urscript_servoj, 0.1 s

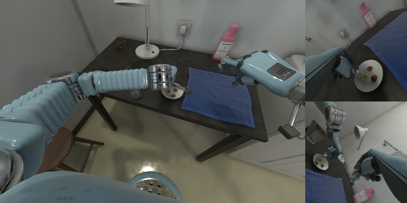R joints 11 57 14 138 66 -52 -14, 498 -181 206, 50 1 -87, 59 72 35, 20, tips 17 58 127, 17 120 127, 6 69 82, -9 63 71, -21 61 63. L joints 63 41 -58 118 20 -87 74, 565 14 57, 0 0 -100, -100 9 0, 0, tips 17 -72 126, 17 -106 127, 7 -69 81, -9 -63 72, -20 -61 63. Torso joints 283. Camera 155 14 478, 57 12 -82, 20 -98 0
servoj([0.1867, 0.9931, 0.2444, 2.4071, 1.1565, -0.9021, -0.2503]) # right
rq_move(207) # right
set_thumb([0.017, 0.058, 0.127]) # right
set_index([0.017, 0.120, 0.127]) # right
set_middle([0.006, 0.069, 0.082]) # right
set_ring([-0.009, 0.063, 0.071]) # right
set_little([-0.021, 0.061, 0.063]) # right
servoj([1.0921, 0.7175, -1.0198, 2.0624, 0.3512, -1.5181, 1.2970]) # left
rq_move(255) # left
set_thumb([0.017, -0.072, 0.126]) # left
set_index([0.017, -0.106, 0.127]) # left
set_middle([0.007, -0.069, 0.081]) # left
set_ring([-0.009, -0.063, 0.072]) # left
set_little([-0.020, -0.061, 0.063]) # left
set_torso([0.283])

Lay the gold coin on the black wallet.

rq_move(209) # right
set_thumb([0.016, 0.057, 0.127]) # right
set_index([0.017, 0.120, 0.128]) # right
set_middle([0.007, 0.069, 0.082]) # right
set_little([-0.020, 0.061, 0.063]) # right
servoj([1.0543, 0.7095, -1.0420, 2.0384, 0.3030, -1.4794, 1.3033]) # left
set_thumb([0.017, -0.072, 0.127]) # left
set_index([0.017, -0.105, 0.127]) # left
set_little([-0.020, -0.061, 0.062]) # left
